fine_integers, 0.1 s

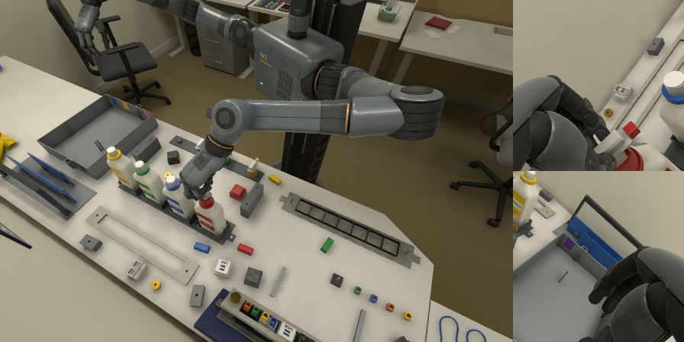R 549 -523 321, -1 0 -100, 88 48 -1, 37, tips 16 20 124, 26 73 125, 6 74 125, -13 40 67. L 557 210 247, -1 0 -100, -100 -2 1, 11, tips 18 -33 124, 25 -61 125, 6 -59 124, -13 -40 64. Base. Camera 668 582 794, -37 -48 -79, -79 62 0
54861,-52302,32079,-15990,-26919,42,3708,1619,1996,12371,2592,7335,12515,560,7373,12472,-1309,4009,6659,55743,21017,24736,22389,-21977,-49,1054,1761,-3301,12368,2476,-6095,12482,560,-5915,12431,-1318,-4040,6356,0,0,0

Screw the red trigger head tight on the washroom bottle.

54896,-52325,32065,-15996,-26921,49,3755,1615,1924,12371,2582,7331,12517,560,7377,12468,-1311,4009,6669,55864,20972,24834,17300,-26188,154,0,1763,-4499,12068,2378,-5470,12294,560,-5424,12243,-1318,-4040,6270,-5,0,-4
